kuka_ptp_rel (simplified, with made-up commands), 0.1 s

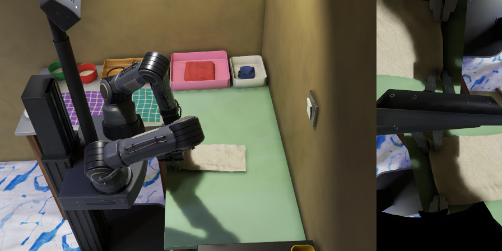R joints -6 66 31 130 -114 43 49, 293 25 17, 16 21 -96, 99 -10 14, 2. L joints -51 65 -46 138 -62 -23 -11, 298 143 14, 11 -1 -99, -99 10 -11, 13. Torso joints 537. Base. Camera 435 -1176 1368, -5 73 -68, 100 1 -6

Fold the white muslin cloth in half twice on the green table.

R: GRIP(5.2)
L: PTP_REL {A1 -0.49, A2 0.30, A3 -0.16, A4 0.15, A5 0.66, A6 -0.23, A7 -0.21}
L: GRIP(8.6)
